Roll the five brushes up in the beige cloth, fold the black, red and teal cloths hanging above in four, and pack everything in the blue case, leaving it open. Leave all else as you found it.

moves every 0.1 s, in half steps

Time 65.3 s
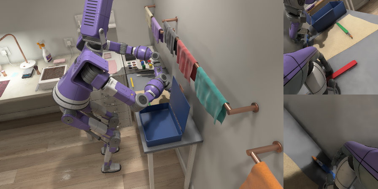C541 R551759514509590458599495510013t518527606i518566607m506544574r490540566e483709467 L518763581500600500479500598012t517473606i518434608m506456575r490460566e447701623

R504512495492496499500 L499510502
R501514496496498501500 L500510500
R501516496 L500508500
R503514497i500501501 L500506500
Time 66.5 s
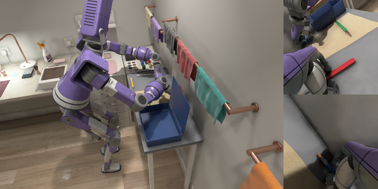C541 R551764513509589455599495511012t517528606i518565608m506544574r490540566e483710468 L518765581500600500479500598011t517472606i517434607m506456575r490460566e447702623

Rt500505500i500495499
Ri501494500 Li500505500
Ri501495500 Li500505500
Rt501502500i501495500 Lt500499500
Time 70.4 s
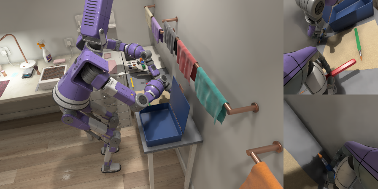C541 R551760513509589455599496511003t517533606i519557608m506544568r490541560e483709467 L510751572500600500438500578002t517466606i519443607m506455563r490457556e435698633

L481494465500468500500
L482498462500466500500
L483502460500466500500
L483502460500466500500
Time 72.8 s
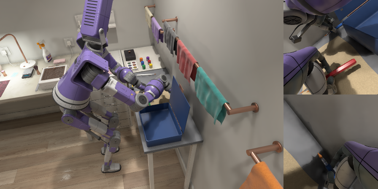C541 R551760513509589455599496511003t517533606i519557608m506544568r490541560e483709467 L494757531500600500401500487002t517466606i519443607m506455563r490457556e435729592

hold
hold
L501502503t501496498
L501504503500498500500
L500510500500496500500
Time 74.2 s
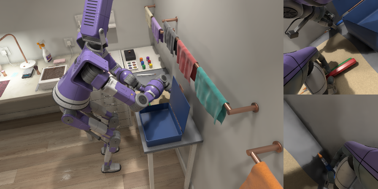C541 R551760513509589455599496511003t517533606i519557608m506544568r490541560e483709467 L494761531500600500402500482002t518466606i519443607m506455563r490457556e433730591

Lt499500500i500501500
Lt500501500i500499500
Lt500502500i500498500
Lt501503500i500498500
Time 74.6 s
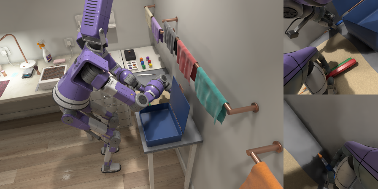C541 R551760513509589455599496511003t517533606i519557608m506544568r490541560e483709467 L494761531500600500402500483003t517467607i519442607m506455563r490457556e433730591

Lt501503500i500497500
Lt500504500i499493500m500501504r500502504
Lt499502500i498492501m500502507r500503506
Li498493501m500502507r500503507
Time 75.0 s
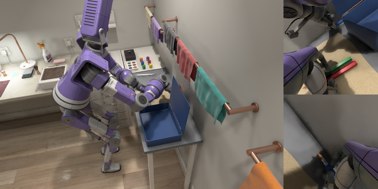C541 R551760513509589455599496511003t517533606i519557608m506544568r490541560e483709467 L494762531500600500402500483011t518472606i518435607m506457567r490459559e433730591

Lm500500506r500501506
Lm500499504
Lm500499503
Li499500501r500500501
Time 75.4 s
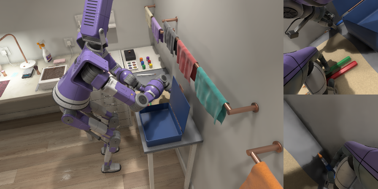C541 R551760513509589455599496511003t517533606i519557608m506544568r490541560e483709467 L494761531500600500402500483012t517472606i517432607m506457573r490460565e433730591

Li500501501
hold
Li500501501
Li500501501
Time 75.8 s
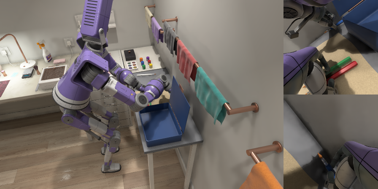C541 R551760513509589455599496511003t517533606i519557608m506544568r490541560e483709467 L494761531500600500402500482012t517472606i517433608m506457574r490460566e433730591

hold
Li500501500
Lt500501500i500499500
hold
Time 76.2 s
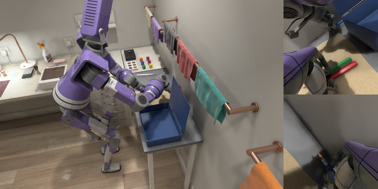C541 R551760513509589455599496511003t517533606i519557608m506544568r490541560e483709467 L494761531500600500402500482011t517472606i517434608m506457574r490460566e433730591

L500498500
L500492500
L500484500
L499478502
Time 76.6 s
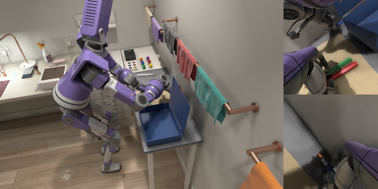C541 R551760513509589455599496511003t517533606i519557608m506544568r490541560e483709467 L494760531500600500402500483012t517472606i517433608m506457574r490460566e434730591

L500476506500502500500
L499476515500508500500e508490524
L498478529500514500500
L499480544500522500500
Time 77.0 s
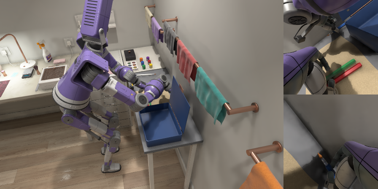C541 R551760513509589455599496511003t517533606i519557608m506544568r490541560e483709467 L494755534500600500401500488012t517472606i517433608m506457574r490460566e435728595

L497482554500526500500
L497484563500530500500
L496486564500532500500
L496486569500534500500
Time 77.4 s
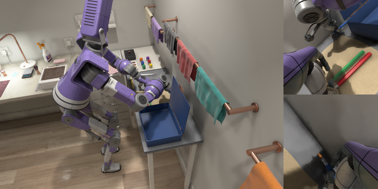C541 R551760513509589455599496511003t517533606i519557608m506544568r490541560e483709467 L493752546500600500400500508012t517472606i517433608m506457574r490460566e431721611

L496486569500534500500e475434593
R499500502 L497486567498534499500
R498500506 L497486567499534502500
R495498513 L496488569499534502500
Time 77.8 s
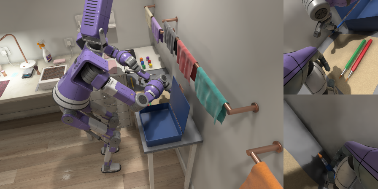C541 R551760513509589455599496511003t517533606i519557608m506544568r490541560e483709468 L493749558501600500404500529012t517472606i517433608m506457574r490460566e426708629

R493496519 L496488569499534502500
R493494525 L497488567498532499500
R491494531 L498490563498532499500
R490494535 L500494559500534500500
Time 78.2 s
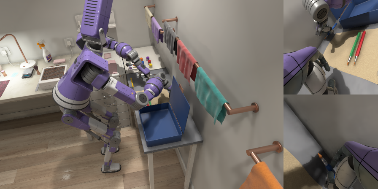C541 R549759518509589456599496511003t517533606i519557608m506544568r490541560e483709471 L492746573500600500415500553012t517472606i517433608m506457574r490460566e420692640

R490494535e505496527 L499498555499534502500
R489494536e505494527 L499502549499534502500
R486492540 L500506547500534500500
R480490544 L501508543500534500500
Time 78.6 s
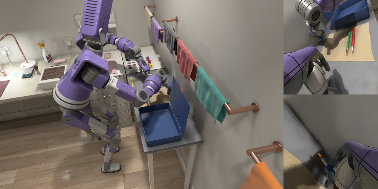C541 R547757526509589455599496511003t517533606i519557608m506544568r490541560e484709477 L492747584500600500431500572012t517472606i517433608m506457574r490460566e417684644

R477488545 L501508543500532500500
R475488546 L501508543500534500500
R475488546 L501508543500534500500
R475488546 L501508543500534500500
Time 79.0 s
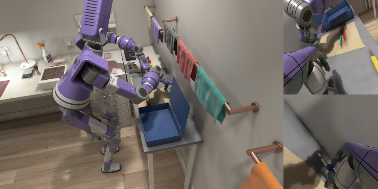C541 R542755535509589455599496511003t517533606i519557608m506544568r490541560e483709484 L493748593500600500449500586012t517472606i517433608m506457574r490460566e418682644

R475488546 L501508543500534500500
R470488542 L501508543500534500500
R466488536 L501508543500534500500
R459492526e495502513 L502508541500534500500
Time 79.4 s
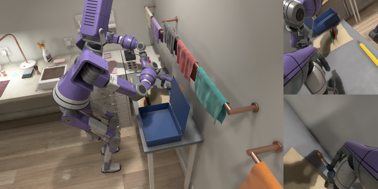C541 R536752544509589455599496511003t517533606i519557608m506544568r490541560e482709491 L493750602500600500471500596012t517472606i517433608m506457574r490460566e420684643

R452496515 L502508541502534501500
R443498505 L503510539502532501500
R439500499 L500514534500526500500
R436500496 L501518526500518500500
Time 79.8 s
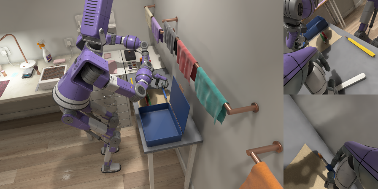C541 R525752546509589456599495511003t517533606i519557608m506544568r490541560e479712490 L493752609500600499493501600012t517472606i517433608m506457574r490460566e425687641

R436500494t500502499 L501524515502512501500
R436500494i500496498m500500499r500501500 L500524506
R436502494m500500498r500501499 L499524502502504501500
R439504497t501503498r500501498e453540502 L499520502
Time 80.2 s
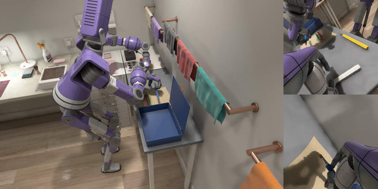C541 R512752545509589456599495512002t518534606i518557608m507544567r490542560e475716488 L493757611500600500499500600012t517472606i517433608m506457574r490460566e427689640

R448506496i501495497m500500497r500501498e430552507 L499514502500500500500e504500499
R455510494r500501498e435544504 L500506500
R465514492m500501498r500501498e458528498
R475518493t499502499i501496498e476516496
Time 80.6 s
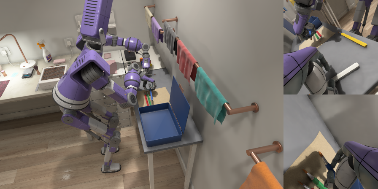C541 R502754544509589456599496511002t519534606i518557608m507545564r490543557e463725489 L493758612500600500499500600012t517472606i517433608m506457574r490460566e427689640

R482518496t499500500i500497499m500500501r500499501
R488514498m500499503r500499502
R492510499m500499503r500499503
R496506499m500500503
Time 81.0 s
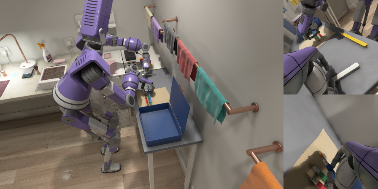C541 R500757543509589455599495511003t518533607i518557608m507544566r490542558e461726488 L493758612500600500499500600012t517472606i517433608m506457574r490460566e427689640

R498502499
hold
hold
R497502497 L500502500
R494502494500498500500 L500504500
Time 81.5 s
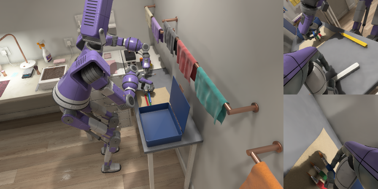C541 R499757543509589455599496511003t518533607i518557608m507544568r490542560e461726488 L493758612500600500499500600012t517472606i517433608m506457574r490460566e427689640

R491504488502496501500 L500508500
R489506483502496501500 L500510500
R488510481502496501500 L500514500
R489510483502496501500 L500514500
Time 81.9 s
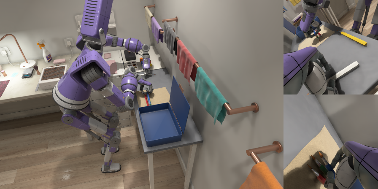C541 R497758540510590457599496514003t518533607i518557608m507544568r490542560e460728483 L493760612500600500499500600012t517472606i517433608m506457574r490460566e428690639

R493512489 L500514500
R496510494500498500500 L498514499
R499508497 L498514499
R499506497 L500512500
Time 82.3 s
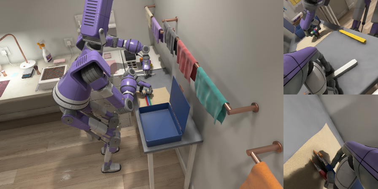C541 R496760538511590457599496516003t518533607i518557608m507544568r490542560e459729481 L493763611500600500499500600012t517472606i517433608m506457574r490460566e428692639

L500508500
L501506498
hold
hold
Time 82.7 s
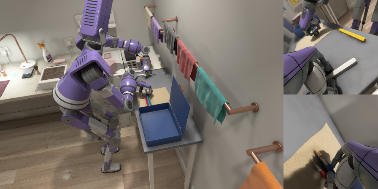C541 R496760538511590457599496516003t518533606i518557608m507544568r490542560e458729481 L493765611500600500499500600012t517472606i518434607m506457574r490460566e428692638

hold
Ri500499499 Lt500495500i500505500
Ri500499500
Rt500499500i500501500
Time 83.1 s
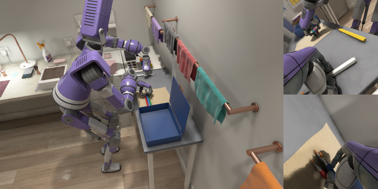C541 R496761538511590457599496515003t518533606i518558608m507544568r490542560e458729481 L493765611500600500499500600007t517469607i518437607m506457574r490460566e428692638

Rt500498500i500502500 Li500505500
Rt500497501i500503500 Lt500499500
Rt500496501i499503500 Lt500498500i500505500
Rt500493501i499507500m500499502r500499502 Lt500497500i500500501
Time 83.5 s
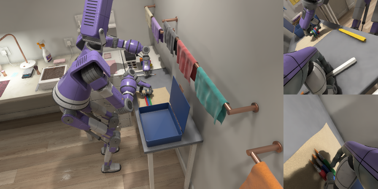C541 R496760538511590457599496515008t517530607i518561608m507544568r490542560e458729481 L493765611500600500499500600002t517467607i518442608m506457574r490460566e428692638

Rm500499504r500499504 Lt500500499i500501499
Rt500495500m500500505r500499505 Lt501498498i501503498m500500497r500499498
Ri500501500 Lt501497498i501504498r500500497
Rt500499500i500499500m500500502r500500502 L500500500t501496498i501505498m500500497r500500497
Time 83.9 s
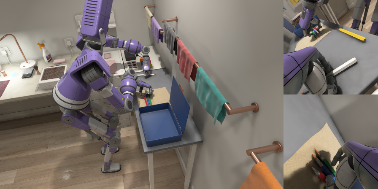C541 R496761538510590457599496515016t517524606i517566608m507544573r490541565e458729481 L493765611500600500499500600002t518466606i519442607m506456571r490460563e428692638

Rr500500501 Lm500500497r500500497
Rt500501500m500500501 Lm500500497r500500497
Lt500496499m500500497r500500497
Rt501501500 Lm500500497r500499497
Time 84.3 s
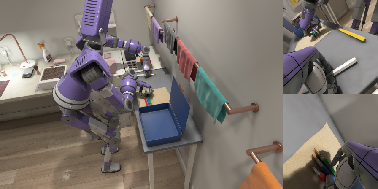C541 R496761538510590457599496516015t517525606i517565608m507544574r490541565e458729481 L493765611500600500499500600001t518466606i519443607m506456567r490460559e428692638

Rt501501500
Lm500500497r500499498
Rt500501500
hold
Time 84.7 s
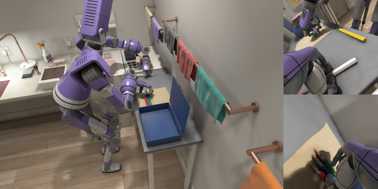C541 R496761538510590457599496516013t517526606i517565608m507544574r490541565e458729481 L493765611500600500499500600001t517466606i519443607m506456564r490458557e428692638

Lm500499498r500499499
hold
hold
Rt500500501
hold
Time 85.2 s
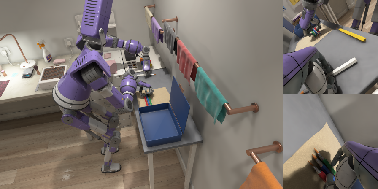C541 R496761538511590457599496515013t517527606i517565608m507544574r490541565e458729481 L493765611500600500499500600002t517466606i519443607m506455562r490457556e428692638

hold
R500498500 L500498500
R502494501t500499500 L500496500
R503488499 L500492500
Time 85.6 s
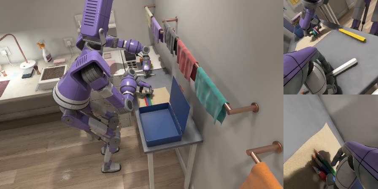C541 R496760538511590457599496515013t517527607i517565608m507544574r490541565e459729481 L493764611500600500499500600002t517466606i519443607m506455562r490457556e428692638

R501484496 L500488500
R502478494502500501500t500502500 L501484498500498500500
R505472491 L499484496500496500500
R509468482506498502500 L500482487500490500500
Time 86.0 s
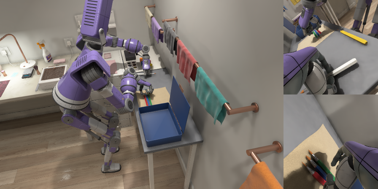C541 R497756537510590458599496516012t517528607i517565608m507544574r490541565e460728480 L493761611500600500497500600002t517466606i519443607m506455562r490457556e428691639

R513466471509498503500 L499480478500482500500
R519464460513496505500 L501478468500476500500
R523462455515496505500 L501478462500472500500
R524462451515496505500 L500478460500468500500
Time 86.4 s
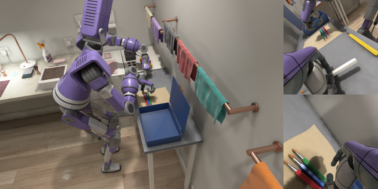C541 R500748530509594466598497518012t517528607i517565608m507544574r490541565e461727471 L494757605500600501482499598002t517466606i519443607m506455562r490457556e424688641

R522462451514496507500 L500478460500466500500
R523464447516494508500 L500478458498466499500
R522466444517496506500 L500478458498466499500
R520472437516496508500 L501480456500466500500
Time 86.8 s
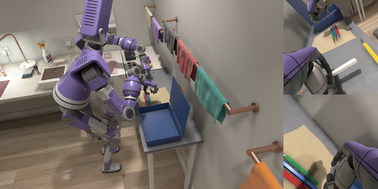C541 R504741520505597478598500521012t517528607i517565608m507544574r490541565e461726459 L494753597500600500459500591002t517466606i519443607m506455562r490457556e420686643

R517476434514498509500 L502480454500466500500
R517482430514498509500e487480425 L501486451498468499500e499492504
R515484429514498509500e484476422 L501490451498468499500
R514486424514498509500 L503494450500466500500
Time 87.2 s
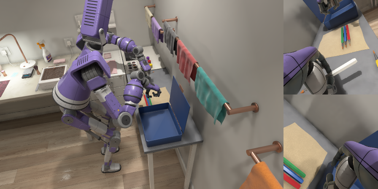C541 R507737506499599488597504523011t517528607i517565608m507544574r490541565e458722444 L494750587500600500439500580002t517466606i519443607m506455562r490457556e419684644

R513488428512498509500 L504496448500466500500
R513490435512498509500 L503500446500466500500
R511490445510500508500 L503500446500466500500
R508494460506500506500 L504500446500466500500
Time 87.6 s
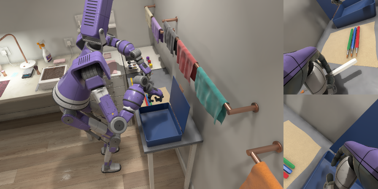C541 R510735493493600496597508525011t517528607i517565608m507544574r490541565e453716431 L494749576500600500422500563002t517466606i519443607m506455562r490457556e421690641

R504496476505500504500 L506500447500466500500
R502498488 L504500446500466500500
L504500446500466500500
L504500448500466500500
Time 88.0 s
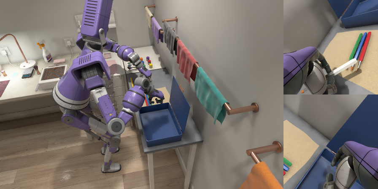C541 R510734490491600498596509525011t517528607i517565608m507544574r490541565e451715428 L495749566500600500410500543002t517466606i519443607m506455562r490457556e425701634

L504500446500466500500
L504500446501466498500
L504500446501466498500
L504500446500466500500e533550433
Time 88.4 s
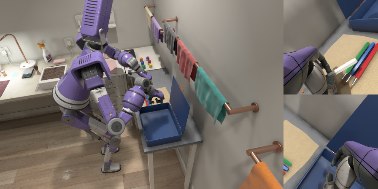C541 R510734490491600498596509525011t517528607i517565608m507544574r490541565e451715428 L496749555500600500402500520002t517466606i519443607m506455562r490457556e431713622

L504500448500468500500e533542431
L504502448502470501500
L503504450502472501500
L504508453500476500500
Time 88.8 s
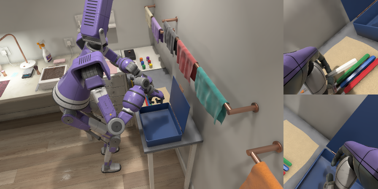C541 R510734490492600498596509525011t517528607i517565608m507544574r490541565e451715428 L497750544500600500400500498002t517466606i519443607m506455562r490457556e437721608

L503512456500482500500
L503516461500486500500t501496498i500504499
L503518463501490498500
L503516469501492498500
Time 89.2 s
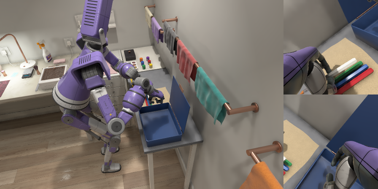C541 R510734490491600498596509525011t517528607i517565608m507544574r490541565e451715428 L498753536500600500401500486002t518466606i518443608m506455562r490457556e439726597

L501514473502494501500
L500510481500496500500
L502506488500498500500
L502504494500498500500
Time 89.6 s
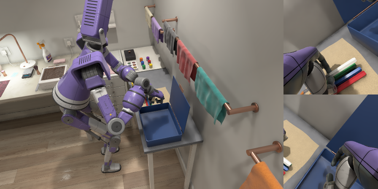C541 R510734490491600498596509525011t517528607i517565608m507544574r490541565e451715428 L498755532500600500401500483002t518466606i518443608m506455562r490457556e439727592

hold
L500500500
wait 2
L500502500e504496506
L500506500
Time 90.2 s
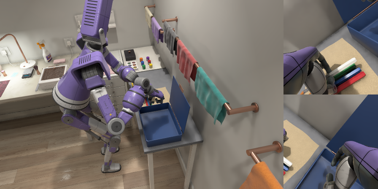C541 R510734490491600498596509525011t517528607i517565608m507544574r490541565e451715428 L498755531500600500402500483002t518466606i518443608m506455562r490457556e440727592

L499510502
L499514502
L501516503
L502518501500502500500
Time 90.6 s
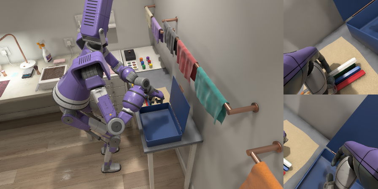C541 R510734490491600498596509525011t517528607i517565608m507544574r490541565e451715428 L498758532500600500402500483002t518466606i518443608m506455562r490457556e439727593

L502516501
L499514502
L501512503
L502508501
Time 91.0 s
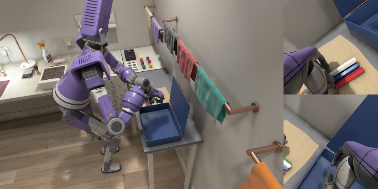C541 R510734490491600498596509525011t517528607i517565608m507544574r490541565e451715428 L498761532500600500401500484002t518466606i518443608m506455562r490457556e438727593

L500504500
hold
L500500500
hold
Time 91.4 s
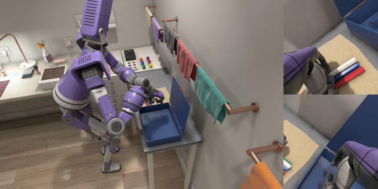C541 R510734490491600498596509525011t517528607i517565608m507544574r490541565e451715428 L498761532500600500401500484002t518466606i518443608m506455562r490457556e438727593

Lt501497499
Lt500499499i500501499
Lt500501500i500499500
Li500499500
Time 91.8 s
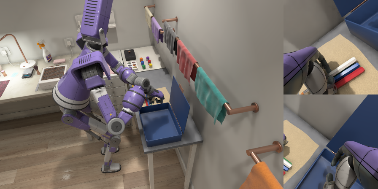C541 R510734490491600498596509525011t517528607i517565608m507544574r490541565e451715428 L498761532500600500401500484002t518466606i518442608m506455562r490457556e438727593

Lt500502500i500498500
Lt500503500i500498500
Lt499505500i499494500m500500502r500501501
Lt499503500m500501506r500501505
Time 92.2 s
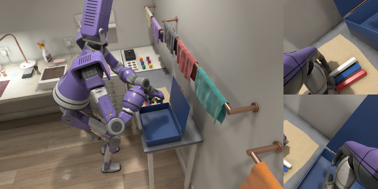C541 R510734490491600498596509525011t517528607i517565608m507544574r490541565e451715428 L498761532500600500401500484008t518470606i518438608m506455563r490458556e438727593

Lt500501500m500502507r500502506
Lm500501507r500502506
Lm500500505r500501505
Lm500499504
